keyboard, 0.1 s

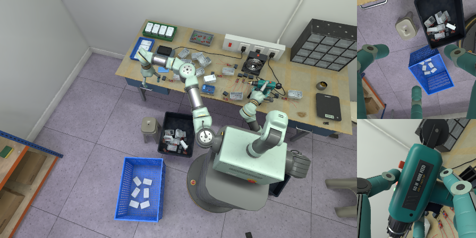R 539 1005 688, 60 0 80, 5 100 -3, 65, tips 0 -34 148, 32 20 155, -40 30 149. L -220 1040 766, 0 100 0, 100 0 -2, 88, tips 0 52 147, 45 -26 147, -45 -26 147. Base. Camera 1275, -2 91 41, 100 2 0

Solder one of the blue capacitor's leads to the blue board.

R> d2 f16 s2 x15 middle 0 -2 0
